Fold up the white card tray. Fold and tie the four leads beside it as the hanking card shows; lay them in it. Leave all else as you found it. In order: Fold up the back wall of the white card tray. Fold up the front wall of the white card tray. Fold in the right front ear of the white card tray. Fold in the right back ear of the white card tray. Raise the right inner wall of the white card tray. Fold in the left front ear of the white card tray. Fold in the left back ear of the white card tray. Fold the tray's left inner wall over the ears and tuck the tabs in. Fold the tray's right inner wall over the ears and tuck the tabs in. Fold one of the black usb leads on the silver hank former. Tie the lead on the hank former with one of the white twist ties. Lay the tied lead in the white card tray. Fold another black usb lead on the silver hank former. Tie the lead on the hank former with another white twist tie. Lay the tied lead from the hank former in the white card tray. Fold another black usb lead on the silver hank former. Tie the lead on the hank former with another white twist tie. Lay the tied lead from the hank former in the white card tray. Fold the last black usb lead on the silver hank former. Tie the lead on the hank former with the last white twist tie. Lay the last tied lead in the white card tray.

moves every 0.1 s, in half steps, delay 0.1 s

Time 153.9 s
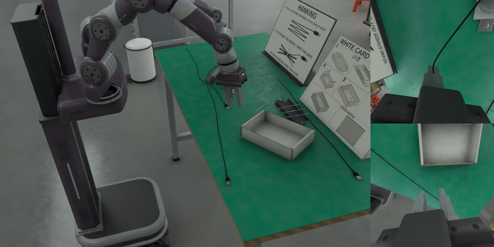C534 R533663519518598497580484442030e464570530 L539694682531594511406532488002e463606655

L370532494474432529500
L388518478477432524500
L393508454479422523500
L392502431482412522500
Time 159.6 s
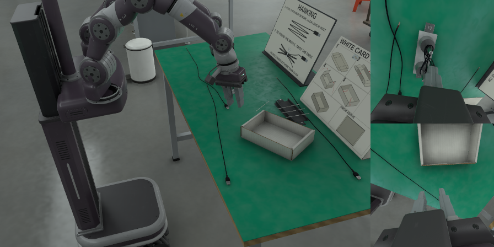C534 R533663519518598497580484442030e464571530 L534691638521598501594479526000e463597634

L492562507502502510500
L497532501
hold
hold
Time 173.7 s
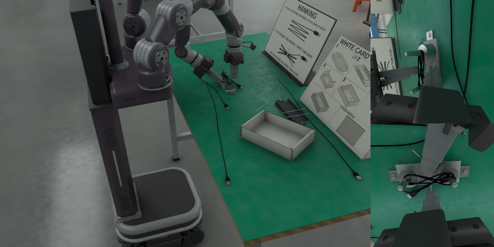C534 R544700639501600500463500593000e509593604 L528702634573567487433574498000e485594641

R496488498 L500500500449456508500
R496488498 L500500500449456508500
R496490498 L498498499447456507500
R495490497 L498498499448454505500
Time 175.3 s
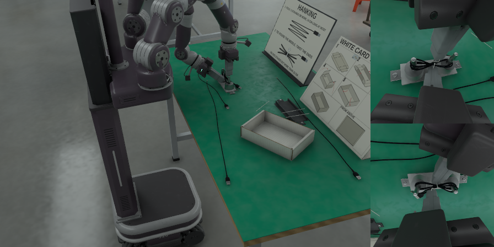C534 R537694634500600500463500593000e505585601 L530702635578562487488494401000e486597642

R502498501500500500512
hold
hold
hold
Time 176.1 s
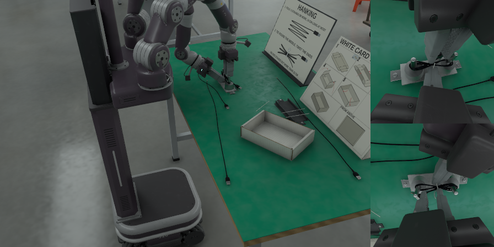C534 R536692634500600500467500594022e504584600 L530702635577562487488494401000e486597642

R482492504500524500500
R487498503500516500500
R494498499500506500503
hold
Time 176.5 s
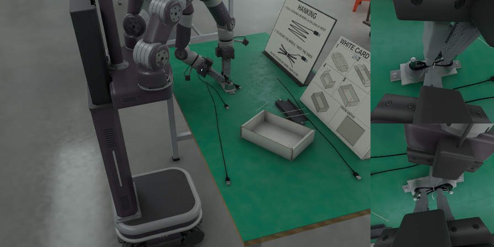C534 R534691635500600500478500598022e502583600 L530702635578562487488494401000e486597642

hold
hold
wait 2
R500508500500500500495
R500516500500500500492
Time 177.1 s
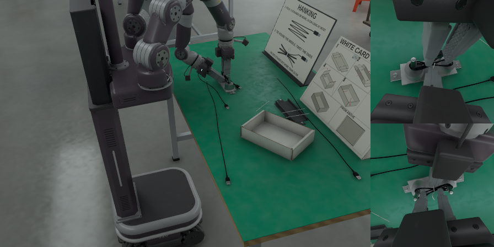C534 R534692635500600500478500598021e503583601 L530702635578562487488494401000e486597642

R500522500
R501520498
R501512498
hold
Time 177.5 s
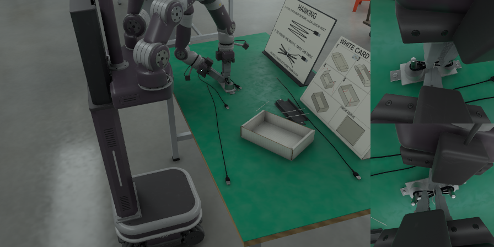C534 R535696635500600500478500598017e504586602 L530702635577562487488494401000e486597642

hold
hold
hold
hold
R498494499
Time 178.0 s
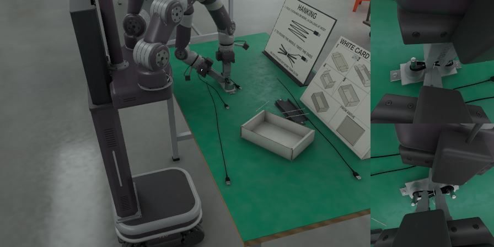C534 R535696635500600500478500598017e504586602 L530702635577562487488494401000e486597642

R502490501500498500500
R514490503500488500500 L503498499
R528494507500480500497 L504498500
R530498507501480498500 L504498500
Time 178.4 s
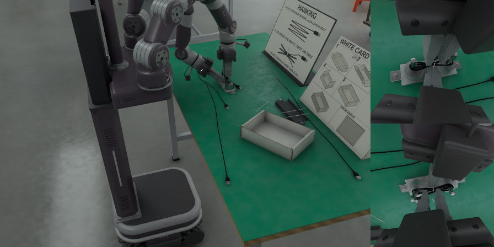C534 R538695636500600500471500596016e505587602 L531702635578562487488494401000e486597642

R524500506501484498497 L504498502
R510502503501490498500 L502498501
R502504501
R498502499
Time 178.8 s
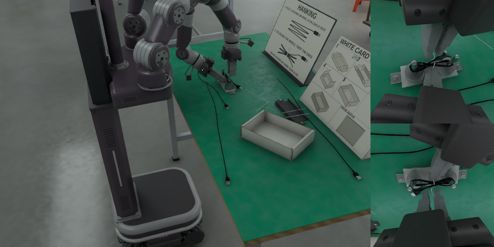C534 R541695637501600500463500593013e507588602 L532702635578562487488494401000e487597643

hold
hold
R498498499500500500487
hold
hold
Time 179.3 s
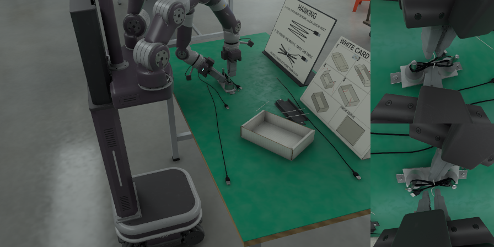C534 R541696637501600500463500593000e507588602 L532702635578562487488494401000e487597643

hold
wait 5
R496494498
R495488497
R493488496
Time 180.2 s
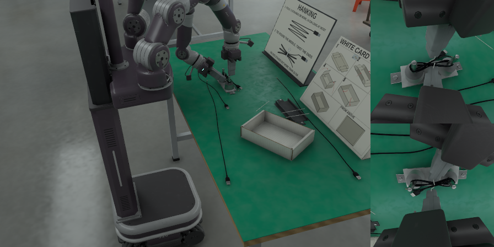C534 R541694637501600500463500593000e506587602 L532702635578562487488494401000e487597643

R491490495
R489494495
R488496494
R487498491499500502500
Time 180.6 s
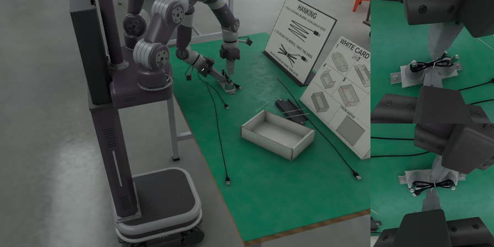C534 R539693636501600500463500593000e505586601 L532702635578562487488494401000e487597643

R486500488
R484504487
R485504490
R493502496
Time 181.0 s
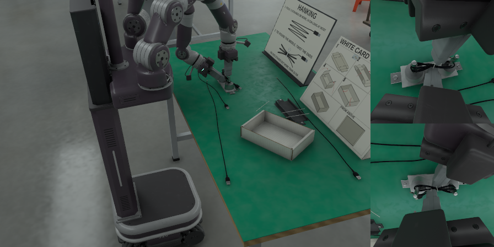C534 R536694634500600500463500593000e504585601 L532702635578562487488494401000e487597643

R502498501500500500512
hold
R500498500
hold
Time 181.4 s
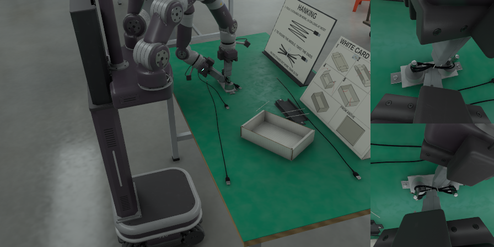C534 R536694634500600500463500593008e504585601 L532702635578562487488494401000e487597643

hold
hold
R498496499500502500510
R497486501500506500500
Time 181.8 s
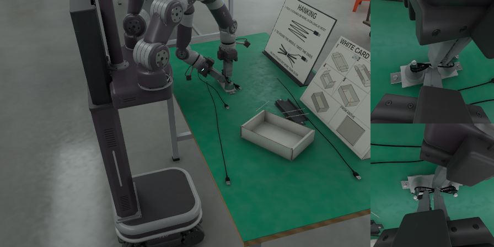C534 R536694634500600500464500593022e504585601 L532702635578562487488494401000e487597643

R493476501501512498500
R487480503501520498500
R482490504500524500500
R486498502499516502500
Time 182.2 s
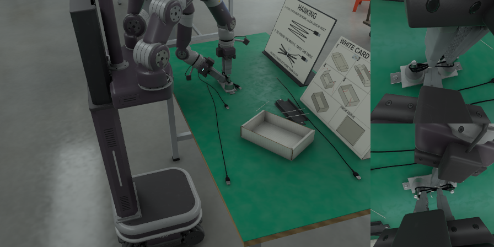C534 R534691635501600500476500597022e502582600 L532702635578562487488494401000e487597643

R493500501499506502503
hold
hold
hold
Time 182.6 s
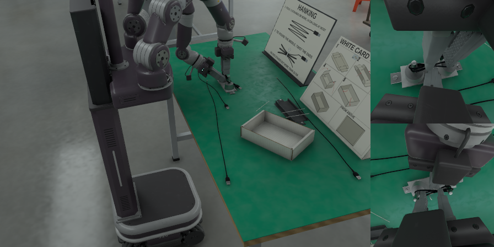C534 R534691635500600500478500598025e502583600 L532702635578562487488494401000e487597643

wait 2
R501498503501500498509
R501500507
R500506504
R499512502
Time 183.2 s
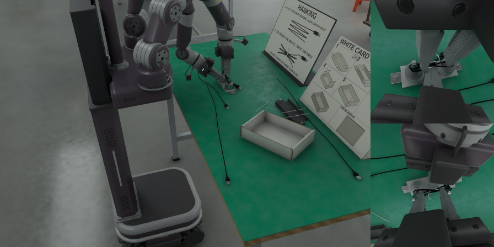C534 R534692636500600500478500598034e502583601 L532702635578562487488494401000e487597643

R498516499
R498516499500500500492
R499512497
R502506496500500500474
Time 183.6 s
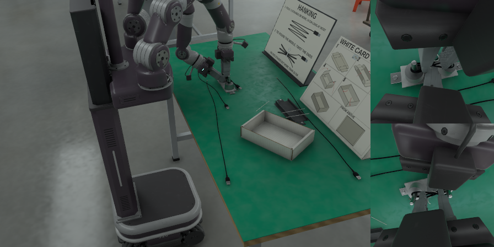C534 R534695636500600500478500598026e503585602 L532702635577562487488494401000e487597643

R500502496
R500500496
R500500496
R499500497
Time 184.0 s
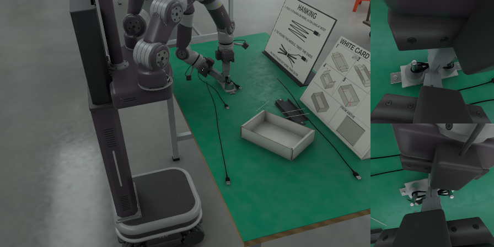C534 R534696636500600500478500598000e504586602 L532702635577562487488494401000e487597643

hold
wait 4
R499498497
R499496497
R498496499
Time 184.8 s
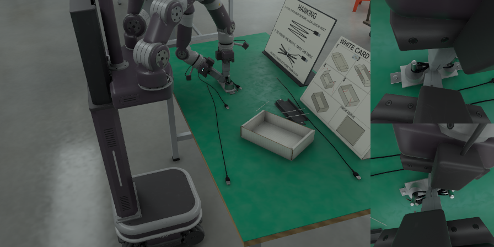C534 R534695636500600500478500598000e504586602 L532702635577562487488494401000e487597643

hold
R498498499
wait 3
R498496499
R498494499
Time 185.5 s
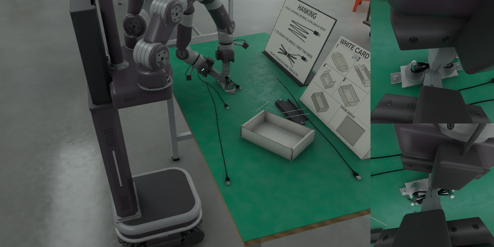C534 R534695636500600500478500598000e503585602 L532702635578562487488494401000e487597643

hold
hold
hold
L498500499500498500512
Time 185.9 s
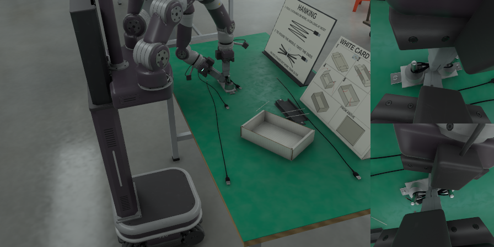C534 R534695636500600500478500598000e503585602 L532702635578562487488494401000e487597643

hold
L498500499500500500500
hold
hold
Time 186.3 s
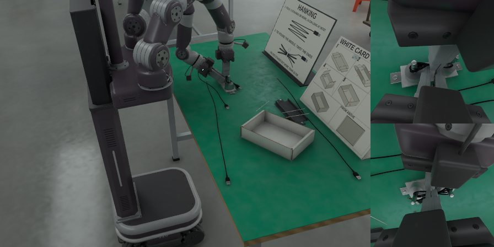C534 R534695636500600500478500598000e503585602 L532702635578562487488494401012e487597643

L493494501
L484486501
R498498499500528500500 L476480503500500500503
R498498499500574500500 L475480505500502500518
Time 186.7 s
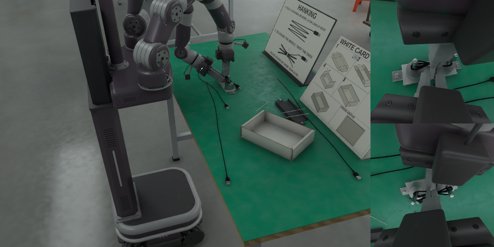C534 R534695636500600500485500599000e503585602 L529700636578562487488494401015e485595643

R498500499500606500500 L477482510504512502500
R498500499498614499500 L479484514505522503515
R498500499498614499500 L480484517506530505500
R498500499500614500500 L479484519508532506515
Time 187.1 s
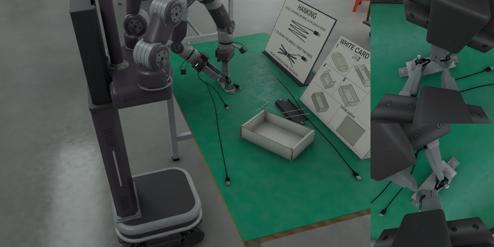C534 R534695636500600500567500574000e503585602 L524696639573565477472497404058e483590651

R498500499500616500500 L477482519508532506500
R499498497500616500500 L477482518506532505500
R499498497500614500500 L484488514505524503500
R498500499500614500500
